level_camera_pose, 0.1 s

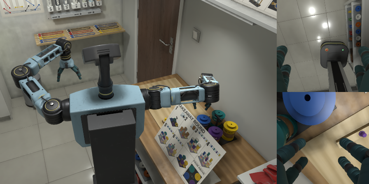R 432 1072 1253, 1 100 0, -99 1 16, 54, tips 18 -35 131, 19 35 131, -19 35 131, -19 -35 131. L -417 877 1287, 0 100 0, 97 0 23, 112, tips 19 66 131, 19 -66 131, -19 -66 131, -19 66 131. Base. Camera 1207, 1 61 79, 100 -2 0
R608768563501600500401501516054t500500500i500500500m500500500r500500500 L396719572500600500597500523112t500500500i500500500m500500500r500500500 B500500500

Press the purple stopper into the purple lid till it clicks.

R594774568500600500400500507054m500501500
